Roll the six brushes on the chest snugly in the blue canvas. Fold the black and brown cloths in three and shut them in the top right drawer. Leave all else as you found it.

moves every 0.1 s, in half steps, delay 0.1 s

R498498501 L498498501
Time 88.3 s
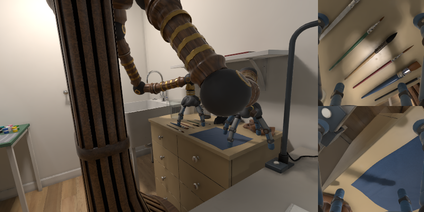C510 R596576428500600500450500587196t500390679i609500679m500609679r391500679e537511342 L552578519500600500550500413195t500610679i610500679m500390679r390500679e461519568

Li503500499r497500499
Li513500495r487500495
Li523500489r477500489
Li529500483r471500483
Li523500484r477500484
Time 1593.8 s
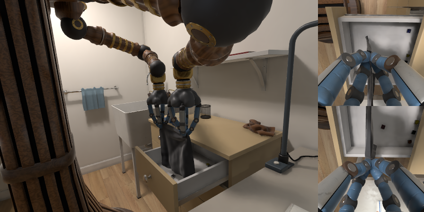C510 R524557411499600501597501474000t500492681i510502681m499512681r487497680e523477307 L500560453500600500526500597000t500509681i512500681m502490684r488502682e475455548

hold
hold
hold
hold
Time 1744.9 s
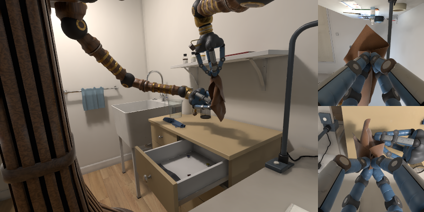C510 R568499449522597513516484597010t500485679i512500679m500515679r491502679e553453338 L571542460543521412557569544000t500508682i510498684m500488683r487501683e441504544

Le490538457
Le492536456
Le493530460
R497498495 L494496498502498501500
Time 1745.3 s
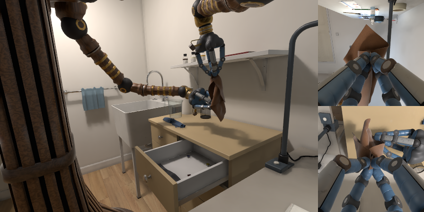C510 R568499449522597513516484597010t500485679i512500679m500515679r491502679e553454338 L571542460543521412557569545000t500508682i510498684m500488683r487501683e438512536

R498496491501500502500 L492492500506498502500
R497494489 L489490501508500502500
R497494489 L489490501508500502500
R497496489501500502500 L490490499510500503500
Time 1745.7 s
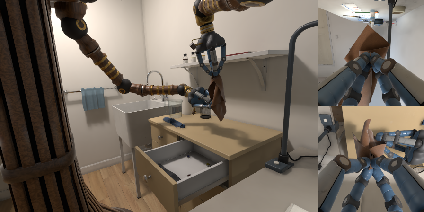C510 R568498446521597513516483597010t500485679i512500679m500515679r491502679e551454336 L569541460543527414555567549000t500508682i510498684m500488683r487501683e436511538

R497496489 L489490501510500503500
R500496487 L488492499509500505500
R498496485 L487490500509500505500e502488513
R498498485501498502500 L487488500512500503500
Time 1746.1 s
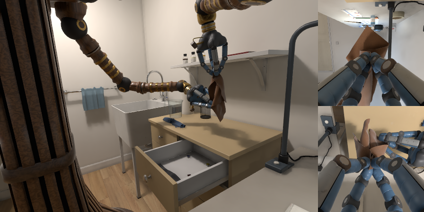C510 R568498443520597514516483597010t500485679i512500679m500515679r491502679e550455333 L567540460542535416553565554000t500508682i510498684m500488683r487501683e436509542

R498498487 L488490499512500503500
R498498485501500502500 L488490499512500503500
R496498484501500502500e494498486 L487488500512500503500
R496500484501500502500 L485488500511500505500
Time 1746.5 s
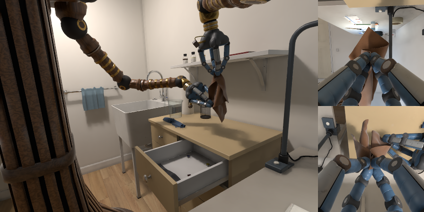C510 R568498440518597516515482597010t500485679i512500679m500515679r491502679e548455329 L565538459542543420551562560000t500508682i510498684m500488683r487501683e436505547

R498500485501500502500 L485486500511498505500
R498500485 L486488498513498504500
R497500482501500502500 L487488500513500504500
R497502482 L485488500513500506500
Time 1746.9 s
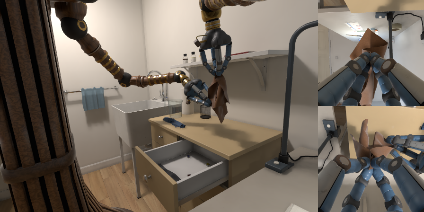C510 R568499436516597517516481597010t500485679i512500679m500515679r491502679e545456325 L563536459541552425548558566000t500508682i510498684m500488683r487501683e437499553

R499502483501498504500 L486486498513500506500
R496504484 L486488498513500504500
R496504484501500502500 L486488498515500505500
R496504484501500502500 L484486497515498506500
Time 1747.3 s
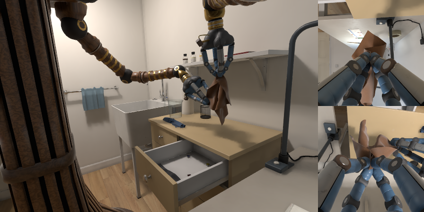C510 R568500433513598518515480597010t500485679i512500679m500515679r491502679e543458321 L561534459539560431546553572000t500508682i510498684m500488683r487501683e440492557

R496504484501500502500 L484486499515498506500
R496506484501500502500 L484488499515500506500
R496508484501500502500 L484486497515500505500
R494508484501500502500 L484486497515498505500
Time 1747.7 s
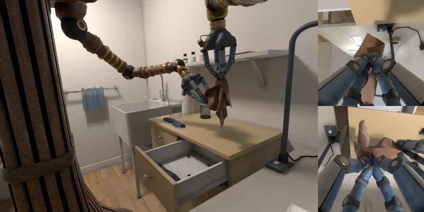C510 R568501429511598519516480597010t500485679i512500679m500515679r491502679e540460317 L558532459537569438542546578000t500508682i510498684m500488683r487501683e444485560

R494508486501500502500 L484486497515498506500
R494510486501498504500 L484488499517498507500
R494512486501498504500 L484488497517498507500
R494512486501500502500 L484486497515498506500
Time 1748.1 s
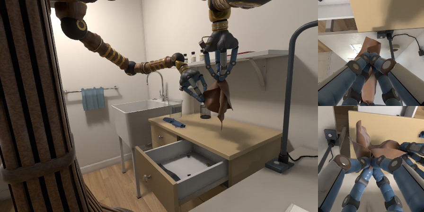C510 R567504426508598520515479597010t500485679i512500679m500515679r491502679e536462314 L555530459535578448539539584000t500508682i510498684m500488683r487501683e449478561

R493512488 L484486497515500506500
R493512490499500502500 L484486497517498507500
R493512490e493500494 L484486499517498507500
R490512491499500502500 L482486497517498507500
